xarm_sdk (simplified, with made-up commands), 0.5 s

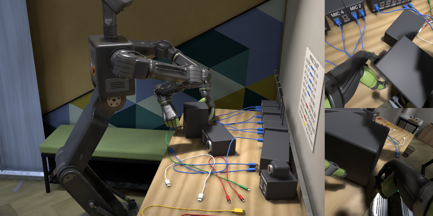R 339 -64 27, 34 -8 -94, -21 -98 0, 0, tips 18 35 106, 19 53 109, 6 45 62, -10 44 55, -23 43 50. L 458 -59 76, -61 -11 -78, -68 57 45, 70, tips 15 -4 124, 24 -89 125, 7 -90 125, -10 -40 66, -21 -39 60. Base. Camera -277 -1715 794, 29 89 -35, 95 -31 0
right.set_servo_cartesian([339.4, -63.5, 26.6, 179.7, -20.6, -12.0])
right.set_gripper_position(0)
right.move_thumb(18.4, 34.6, 106.5)
right.move_index(18.7, 53.3, 108.9)
right.move_middle(6.3, 45.1, 61.7)
right.move_ring(-10.2, 43.8, 55.3)
right.move_little(-22.6, 42.7, 50.4)
left.set_servo_cartesian([458.0, -58.7, 75.9, 149.9, -25.2, -116.2])
left.set_gripper_position(622)
left.move_thumb(14.6, -4.2, 124.3)
left.move_index(24.1, -89.5, 125.3)
left.move_middle(6.7, -89.6, 125.4)
left.move_ring(-9.8, -40.3, 66.4)
left.move_little(-20.8, -39.2, 59.7)
base.move(0.0, 0.0, 0.0)

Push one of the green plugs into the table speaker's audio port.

right.set_servo_cartesian([346.8, -65.0, 26.7, 179.7, -20.6, -12.0])
right.move_thumb(20.5, 56.6, 90.9)
right.move_index(24.2, 31.3, 91.5)
right.move_middle(6.3, 45.1, 62.3)
right.move_ring(-10.3, 43.8, 55.2)
right.move_little(-21.6, 41.7, 50.4)
left.set_servo_cartesian([458.2, -58.6, 75.8, 149.9, -25.2, -116.2])
left.set_gripper_position(623)
left.move_thumb(14.7, -4.3, 124.4)
left.move_index(24.1, -89.7, 125.3)
left.move_middle(6.6, -89.7, 125.5)
left.move_ring(-9.9, -40.4, 65.9)
left.move_little(-21.4, -39.3, 59.7)
